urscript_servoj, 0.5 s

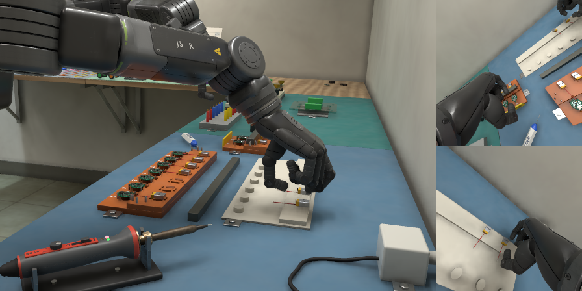R joints 99 7 -100 59 63 -60 62, 688 0 810, -1 0 -100, 100 2 -1, 14, tips 17 27 107, 17 67 108, 6 43 74, -10 40 66, -21 39 59. L joints 131 77 -120 120 70 -61 49, 484 338 891, 0 0 -100, -100 0 0, 13, tips 18 -27 107, 17 -67 108, 7 -44 74, -10 -40 66, -21 -39 60. Torso joints 185. Base. Camera 726 -719 1066, -22 94 -25, 97 23 3
servoj([1.7293, 0.1161, -1.7534, 1.0291, 1.1046, -1.0486, 1.0793]) # right
rq_move(219) # right
set_thumb([0.017, 0.027, 0.107]) # right
set_index([0.017, 0.067, 0.108]) # right
set_middle([0.006, 0.043, 0.074]) # right
set_ring([-0.010, 0.040, 0.066]) # right
set_little([-0.021, 0.039, 0.059]) # right
servoj([2.2918, 1.3390, -2.0937, 2.1026, 1.2161, -1.0702, 0.8592]) # left
rq_move(220) # left
set_thumb([0.018, -0.027, 0.107]) # left
set_index([0.017, -0.067, 0.108]) # left
set_middle([0.007, -0.044, 0.074]) # left
set_ring([-0.010, -0.040, 0.066]) # left
set_little([-0.021, -0.039, 0.060]) # left
set_torso([0.185])
set_base([0.000, 0.000, 0.0000])

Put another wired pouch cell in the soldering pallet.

servoj([1.7034, 0.0721, -1.7490, 0.9281, 1.1086, -1.0132, 1.0304]) # right
set_little([-0.022, 0.039, 0.059]) # right
servoj([2.2909, 1.3385, -2.0938, 2.1026, 1.2159, -1.0692, 0.8596]) # left
rq_move(221) # left
set_thumb([0.018, -0.028, 0.107]) # left
set_index([0.018, -0.067, 0.108]) # left
set_middle([0.007, -0.044, 0.073]) # left
set_little([-0.021, -0.039, 0.059]) # left
set_base([0.000, 0.000, 0.0003])
